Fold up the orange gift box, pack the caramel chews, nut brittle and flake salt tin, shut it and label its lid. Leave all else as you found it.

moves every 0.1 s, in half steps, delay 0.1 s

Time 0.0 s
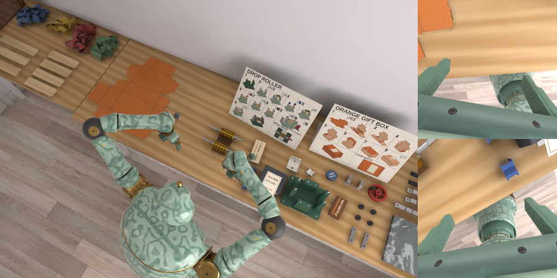C567 R526846352500600499570500429110e557793287 L448849398500600500570500429110e379778383

hold
R498494499 L499494497
R499484497e495484496 L499484497e503476488
R497472497e490470493 L498472499e506454481
R497460497501500498500e486460492 L497462497e506444481
R497452497e484456493 L497454497501500498500e504444480
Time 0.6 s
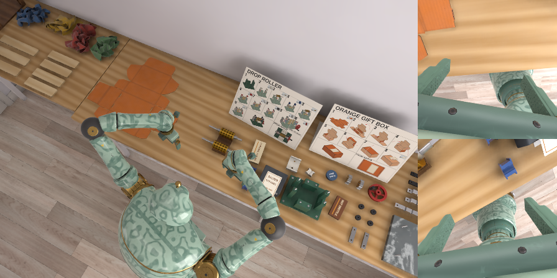C567 R525840351500600499570499429110e555787286 L448843398500600500570500429110e380770380

R498448499e482452490 L498448499e503444479
R500454500e484456491 L498452499e502448486
R500458500e486458492 L498458499e504452491
R500460500e486458492 L500460500e503454493
R498458499e488458493 L500458500e503454493
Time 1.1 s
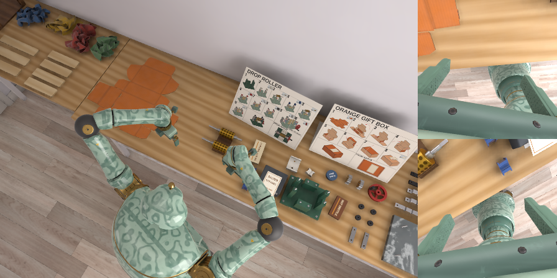C567 R525828351500600499570499429110e550775284 L447831398500600500570500429110e381756376

R498458499e488458493 L501456498e503454493
R501458498e487458494 L499456497e503454493
R500458500e487458494 L498460499e502456495
R500458500e487458494 L500460500e504456495
R500460500e489460495 L500460500e504456495
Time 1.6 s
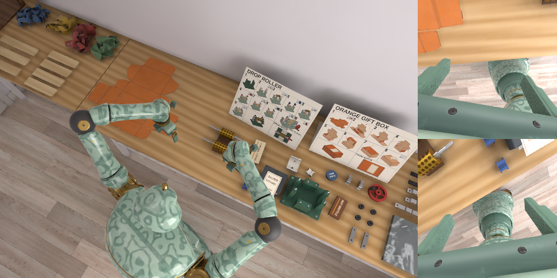C567 R525816351500600499570499429110e547763282 L447819398500600500570500429110e382744375

R500460500e489460495 L500460500e504456495
R500460500e489460495 L500460500e503458497
R500460500e489458495 L500458500e503458497
R500460500e488458497 L500460500e505458498
R500466500e490462498 L500466500500500500500e506458501
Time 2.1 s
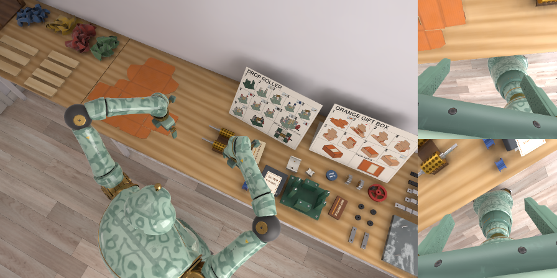C567 R525806351500600499570499429110e544754282 L448810398500600500570500429110e383734374

R500478500e495472498 L500476500e505466502
R502490501499500502500e499488497
Re498496499
hold
L500496500
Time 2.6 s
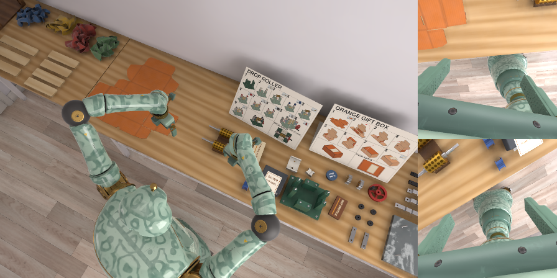C567 R526803352499600499570500429110e543748282 L448806398500600500570500429110e384727374

hold
R499498497500500500497
R516500488502506505500 L498504504497502492500e476522516
R539504471503512512490 L495510511491506481495e441556535
R561514450508522526500 L494516513489510471500e421578540
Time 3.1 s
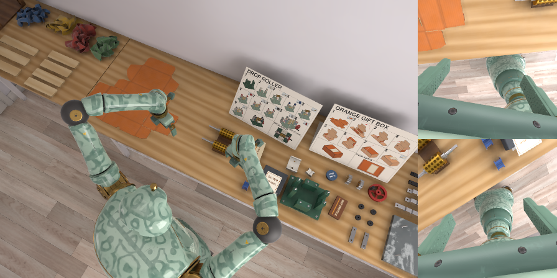C567 R530803349495600500567504426097e546750277 L447807399507600496569493428105e378733378

R574524432512532538488 L494520515489512465496
R566532435517540547500 L499524513490512463500
R542532455519544552486 L502524510493512466495
R520530480520546555500 L505528509495512467500
R508526497520548555487 L509530508496512465496
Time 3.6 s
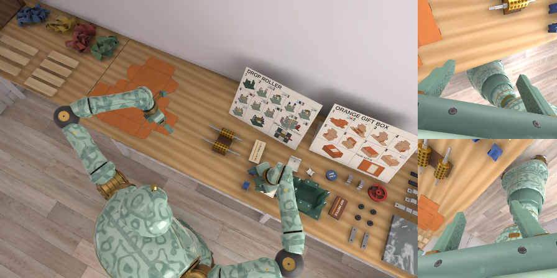C567 R543811336457587524526538411071e564769251 L448813403538591486553466422096e359758384

R507524503517550556500 L512530507497512468500
R512524507516552557488 L515530505497510472495
R516522509515552555500 L519530502500510476500
R515520511514550552487 L523532503502508477491
R516518514514550552500 L526534505504506482500
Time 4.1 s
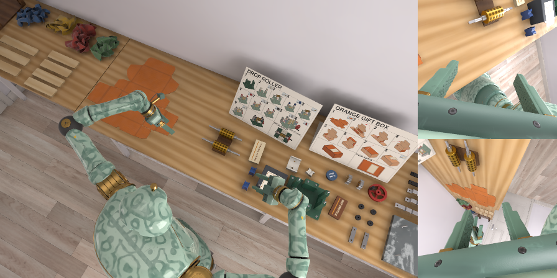C567 R547818338441554560461546420033e566789234 L452822404559578479533453418078e354783386

R520518513512552553486 L527538508506504485483
R523520512511554555500e487544451 L528540510510500493500
R523520512509554554489 L527542512514498502482
R525520513507554553500 L526538511516496509500
R527520514505554553494 L521532507517494512483
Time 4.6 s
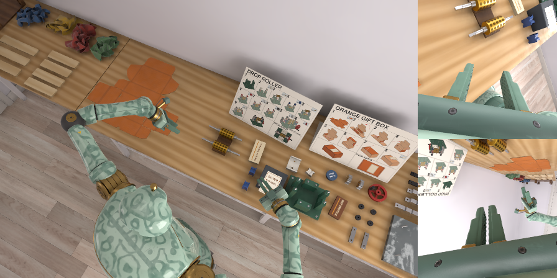C567 R553823342461523589411518457006e563801222 L460833407561578486531460414043e361770390

R527520512503554554500 L517526505517490512500
R529522508501554553500 L515522505514488513483
R527522508499556552500 L515522505514490513500
R528522506499556552500 L517520505515490511492
R527524503498556554500 L518520504514488508500
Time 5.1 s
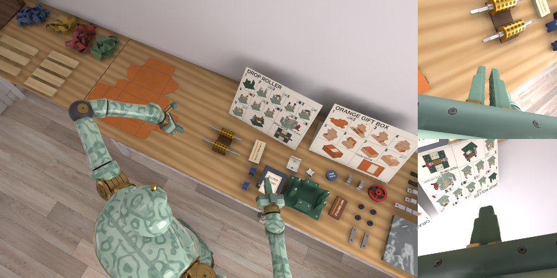C567 R562830344503514599405470507000e560810218 L464840409552585503543477413000e376754392

R529524499496556555500 L519518502514486508500e603422489
R527524494494554554500 L522516501511486509500e601440488
R523524493494552554500 L524514500509486508500e566480499
R522526490492552553500e497528531 L525514502510486507500e532516512
R518524488490550552500 L524512504510486507500e518528519
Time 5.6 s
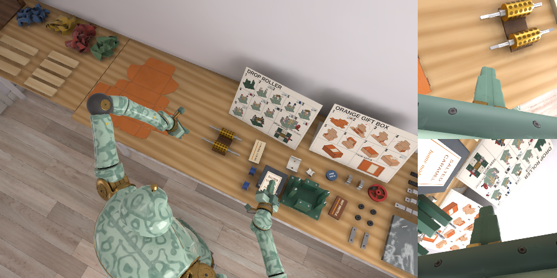C567 R570837342540532586446432550000e559815223 L471845409544588518555490417000e397745392

R515522485489550554500 L527508503508484508500e523526517
R513522480487550555500 L530506500506482507500e534522513
R510522476486548557500 L531504498503484508500e540516509
R506518476484548556500 L531502498503486508500e541510505
R502514475484546556500 L531498494499486508500e540510502
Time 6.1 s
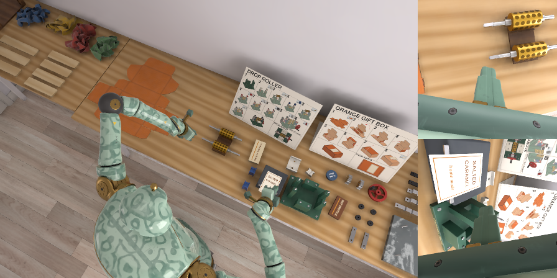C567 R574844335548566558513429570000e560817233 L479847410533590528567499426000e406750395

R499510473484544556500 L532496492497486507500e539510502
R495506476485538550500 L529494493497490507500e535508500
R492502479486530542500 L523494493495492507500e524506500
R492500488491518526500 L511496494e513504499
L503496497e504502500
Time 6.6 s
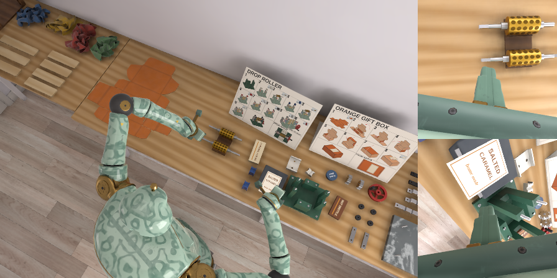C567 R573846329531588535559453566000e562813239 L486847408525593528574500433000e414752395

R498498499 L501498498500500500500
L498498499
hold
hold
hold
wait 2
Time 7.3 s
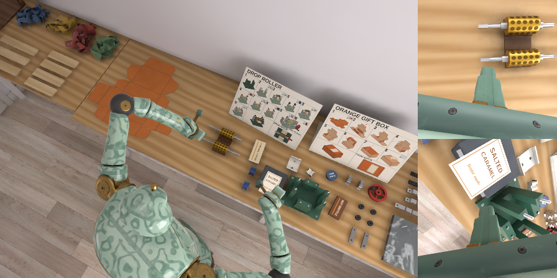C567 R573846329531589534560454566000e562813240 L486846408525593528574500433000e414751395

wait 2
B500503501
B499509502
B498514504
B498519506
B497524507
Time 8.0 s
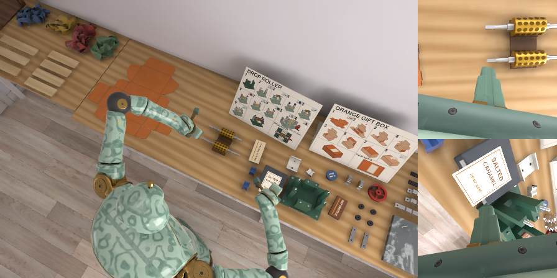C567 R568846334530589535559454566000e558813245 L479846412524593528575501434000e408751399

B497529507
B496534509
B495538511
B495542512
B495545512
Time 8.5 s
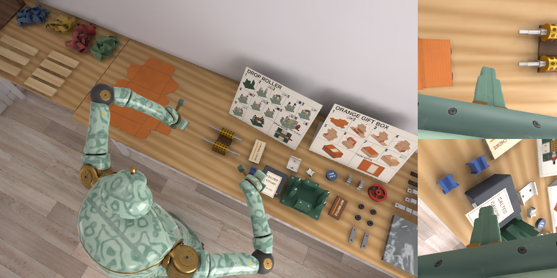C567 R550846351529589536556454569000e543813261 L459846425523593529577501436000e388751409

B494548513
B494552514
B494554515
R497498501 B493556516
B493558516
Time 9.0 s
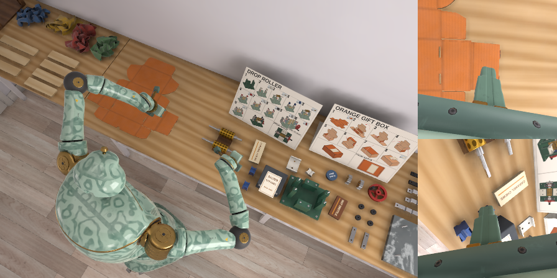C567 R523846375527589537553454572000e521813285 L428846444522593530581500441000e358751424

B493558516
B493559516
B493559516
B493558516
B493557516
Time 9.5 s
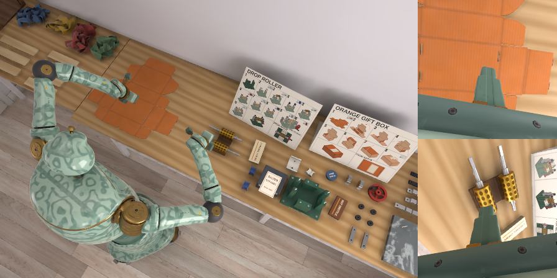C567 R491846399525589539548454575000e495813309 L392846463520593531584500446000e323751439

B493556516
B493554515
B494552514
B494549513
L501498498 B495545513
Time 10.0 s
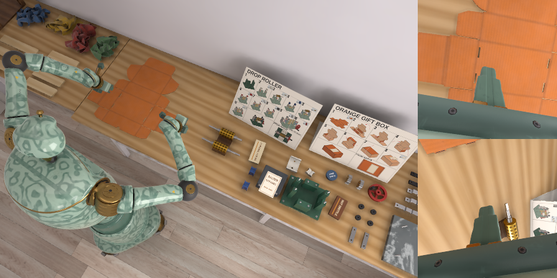C567 R460846420523589540544454577000e469813330 L358846478518593532587500450000e291751450

B495541512
B495538510
B496534509
B497529508
B497524507
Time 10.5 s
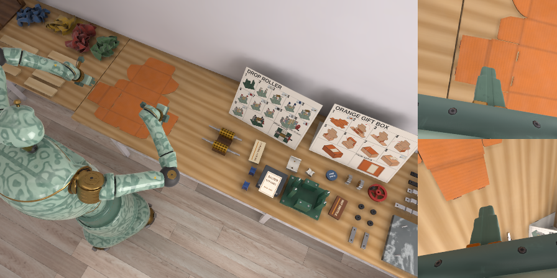C567 R439846433521589541541454579000e451813344 L334846487517593533589500454000e269751457

B498518505
B499513503
B499508502
hold
hold
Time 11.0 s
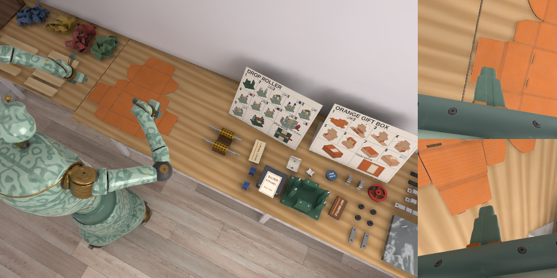C567 R432846437521589541540454579000e446813348 L327846490517593533589500455000e262751459

hold
hold
hold
hold
L497496501
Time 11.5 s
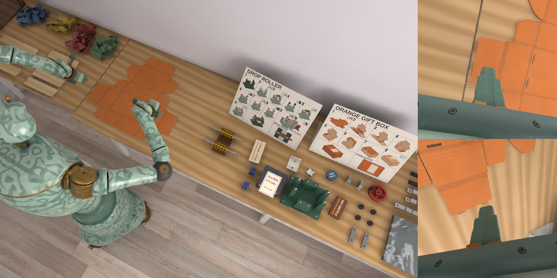C567 R432846437521589541540454579000e446813348 L327846490516593533589500455000e262751459

L490490507501498498500
L483482514502498496500
L473474521501496494500
L466468527500496491500
L460460531500496489500e444492482
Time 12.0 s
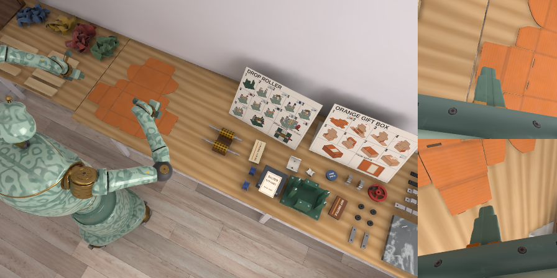C567 R432846437521589541540454579000e446813348 L322841494520592534590496457000e253751457

L454454530501494487500
L450450530500494485500
L446448529500494480500e415514469
L445448526502496477500e411520463
L447448521502498470500e409532458
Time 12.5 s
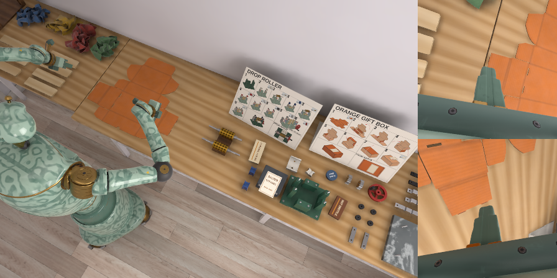C567 R432846437521589541540454579000e446813348 L310829502532588536591483461000e236751451

L449456517503500469500e413550460
L445470515501498472500e417564459
L436494516499496478500
L429526512496496483500
L432552505494498489500
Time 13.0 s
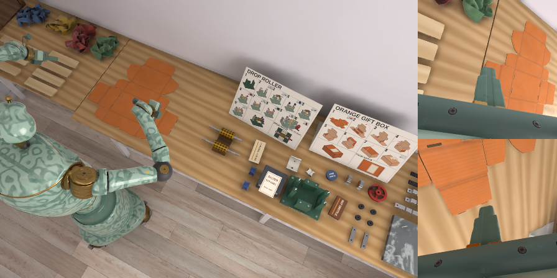C567 R432846437521589541540454579000e446813348 L292823507553576537584459463000e210773437

L444570493491500492500
L462582483487502490500e483624473
L482590481485504489500e503628479
L503592488485500495500e522620490
L522586501484494502500e540600509
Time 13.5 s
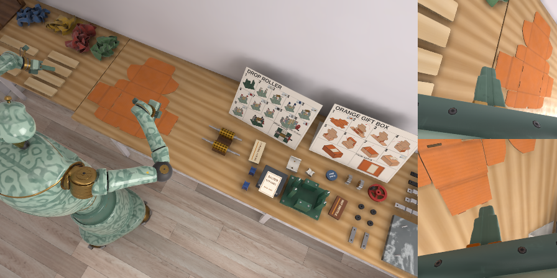C567 R432846437521589541540454579000e446813348 L284842504561574528578448466000e205800431

L537568510485490509500e550574524
L550554515490490513500e557558534
L562542518494492515500
L571530518495494515500
L575516518499496517500
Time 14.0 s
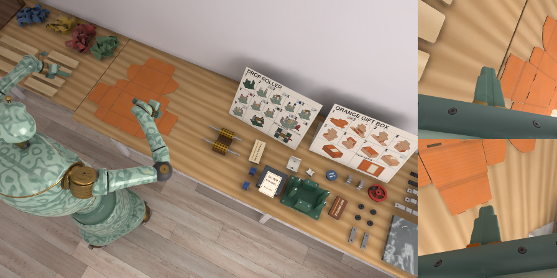C567 R432846437521589541540454579000e446813348 L299859508551583523586454477000e224823441

L579504515503498519500e576512546
L583496510506502520500e576502546
L582492501508508521500e577496543
L581486494507514523500e579492539
L576480492507516523500e578486536
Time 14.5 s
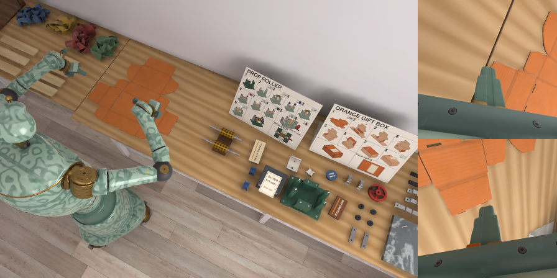C567 R432846437521589541540454579000e446813348 L321859510535590525592473471000e246824453

L568476490510516522500e572482530
L559472491511514520500e564480524
L549472493512512518500e557478520
L539474495511510516500e547480516
L530476496510508513500e536482512
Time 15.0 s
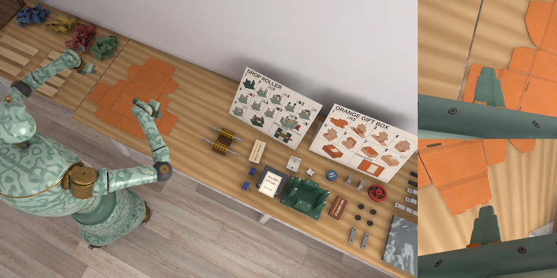C567 R432846437521589541540454579000e446813348 L336852508521593530590493458000e263818460

L521482498509506510500
L512488499
L505494498501502503500
hold
hold
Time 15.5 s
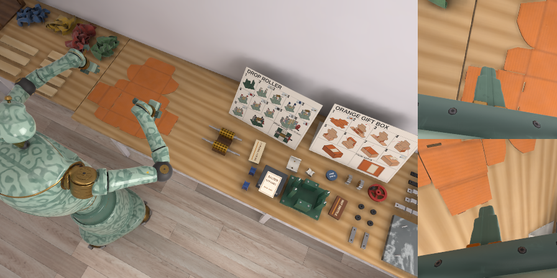C567 R432846437521589541540454579000e446813348 L340850508517593533589500455000e267816461

R509520515 L499518502
R521544531 L501540507
R528562545 L504560511
R532572551500500500500 L506568511
R533576554 L506574511
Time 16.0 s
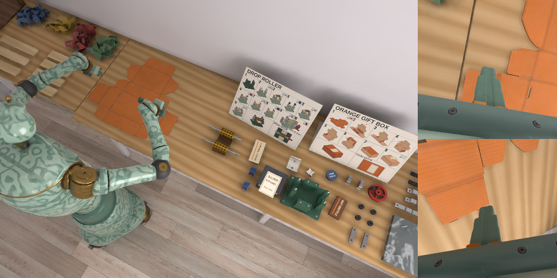C567 R438859446520589540540455580000e442818353 L341862510517593533589500455000e268821459

R533574554 L504572511
R532574551 L503564508503500499500
R529572548 L502552505
R521560531 L502538501
R511546516 L501530498
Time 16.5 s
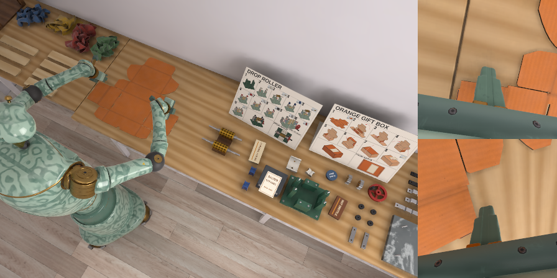C567 R446878459520589540540455580000e433824364 L342878513517593533589500455000e271827456

R503534503500500500500 L499520497
R500524500500500500500 L499514497
R498516499
hold
hold
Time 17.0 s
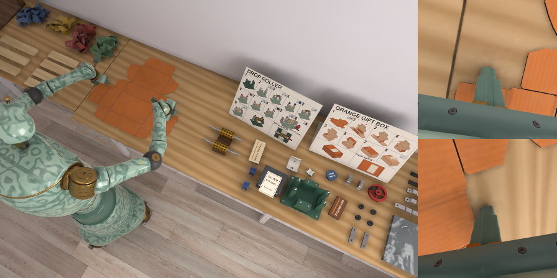C567 R446881459521589541540454579000e432825365 L341880512517592534589500455000e271828455

R490512483 L491504485
R482506466 L482504466
R471506446 L471504446
R466506433 L465504435
R465506430 L464504432
